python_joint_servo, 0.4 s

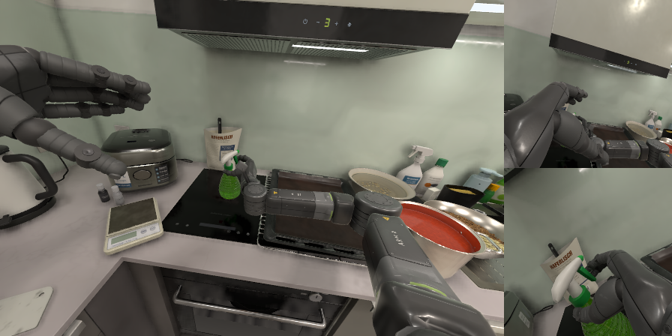R joints 85 62 -86 108 -10 -68 163, 657 -348 147, 95 23 -23, 29 -91 31, 62, tips 13 7 124, 23 84 125, 6 84 125, -10 42 59, -21 41 54. L joints 79 6 -15 121 66 -81 68, 369 -51 400, -15 -90 -40, -80 35 -49, 96, tips 15 12 123, 21 -106 124, 4 -106 125, -13 -107 122, -28 -104 102. Torso joints 203. Camera 141 -55 452, 71 -53 -47, -57 -82 8
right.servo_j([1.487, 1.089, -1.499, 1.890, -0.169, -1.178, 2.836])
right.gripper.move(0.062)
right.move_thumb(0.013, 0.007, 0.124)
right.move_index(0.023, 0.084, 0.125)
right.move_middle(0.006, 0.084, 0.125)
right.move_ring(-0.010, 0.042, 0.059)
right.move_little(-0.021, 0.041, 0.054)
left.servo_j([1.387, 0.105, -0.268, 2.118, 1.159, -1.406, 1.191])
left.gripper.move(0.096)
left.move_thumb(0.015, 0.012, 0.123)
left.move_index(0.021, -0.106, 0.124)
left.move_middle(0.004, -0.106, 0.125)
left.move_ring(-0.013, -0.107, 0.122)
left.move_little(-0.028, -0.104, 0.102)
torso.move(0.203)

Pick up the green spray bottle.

right.servo_j([1.573, 1.088, -1.440, 1.695, -0.035, -0.729, 2.722])
right.gripper.move(0.047)
right.move_thumb(0.017, 0.014, 0.124)
right.move_index(0.023, 0.081, 0.125)
right.move_middle(0.006, 0.081, 0.125)
right.move_ring(-0.011, 0.042, 0.059)
right.move_little(-0.021, 0.041, 0.053)
left.servo_j([1.385, 0.105, -0.268, 2.118, 1.159, -1.406, 1.190])
